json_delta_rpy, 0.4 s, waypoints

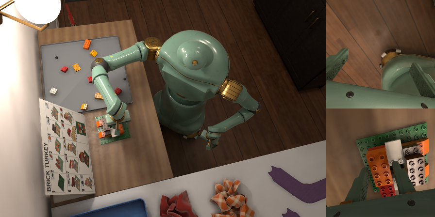R 601 -169 887, 0 0 -100, 72 -70 0, 41. L 286 292 495, 1 0 -100, -1 -100 0, 110. Base. Camera 962 141 2122, -41 -12 -90, -48 87 11

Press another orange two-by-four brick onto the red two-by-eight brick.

{"right": {"position": {"x": -32.8, "y": -41.2, "z": 31.0}, "rotation": {"roll": 0.0, "pitch": -0.1, "yaw": -2.5}, "grip": 0.42}, "left": {"position": {"x": -0.1, "y": -0.1, "z": -0.1}}}
